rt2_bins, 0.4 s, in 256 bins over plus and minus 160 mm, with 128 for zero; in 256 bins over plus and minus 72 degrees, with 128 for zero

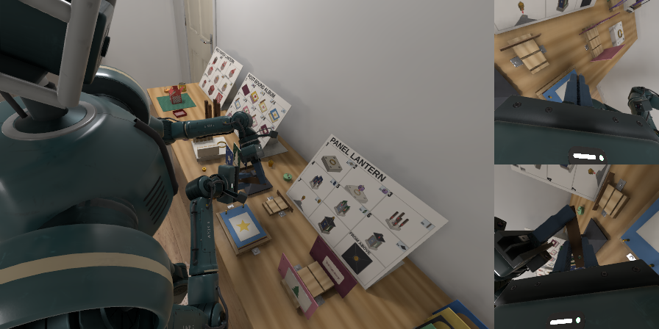R 389 166 165, 80 40 -45, -21 -52 -83, 21. L 440 142 174, 14 -70 -70, -55 -64 53, 2. Base. Camera 164 -336 714, 31 69 -66, 93 -35 7

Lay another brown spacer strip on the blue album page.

0 128 128 128 128 128 128 255 128 128 128 128 128 128 203 128 128 128
